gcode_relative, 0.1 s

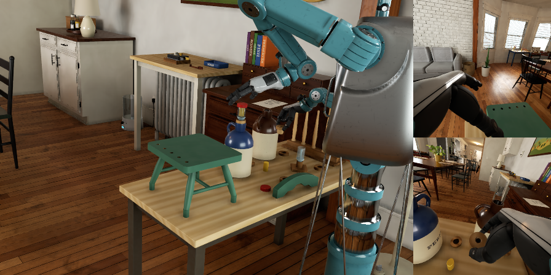R 455 -327 204, 26 40 -88, 83 -55 0, 22, tips 15 19 124, 15 69 125, 6 44 64. L 397 197 439, 71 -9 -70, -18 -98 -6, 96, tips 15 12 123, 21 -106 124, 4 -106 125. Base. Camera -229 1414 763, 50 -80 -33, -84 -54 5

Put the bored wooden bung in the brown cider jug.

T1 G91 G1 X12.8 Y-10.6 Z15.8 A0.0 B0.0 C-1.3 S7.1
